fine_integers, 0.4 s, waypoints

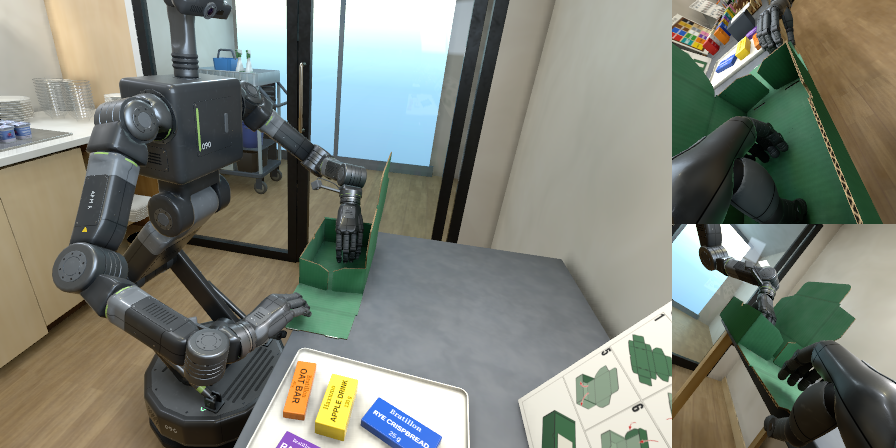R 437 -270 5, 21 67 -71, 21 68 71, 46, tips 15 16 125, 21 77 126, 4 78 126, -13 78 122, -28 80 109. L 446 44 17, 1 -1 -100, -31 95 -1, 60, tips 15 -9 124, 21 -84 125, 4 -84 125, -12 -85 122, -28 -87 109. Base. Camera 738 -852 557, -30 85 -43, 93 35 5
43683,-26959,541,4213,27655,11454,4595,1463,1649,12474,2089,7701,12570,374,7786,12581,-1257,7800,12186,-2764,7993,10915,44640,4432,1728,-4890,30971,-116,6047,1489,-869,12436,2098,-8429,12506,402,-8402,12532,-1241,-8456,12170,-2760,-8701,10916,0,0,0

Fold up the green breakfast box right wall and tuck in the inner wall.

45025,-23914,6743,3728,27839,11528,4602,1442,1607,12430,2085,7697,12572,355,7771,12614,-1261,7817,12189,-2779,8009,10916,44544,4506,900,-4867,30994,-308,4522,1377,-1736,12434,2096,-8479,12445,396,-8454,12510,-1228,-8432,12163,-2742,-8644,10917,6,5,-3
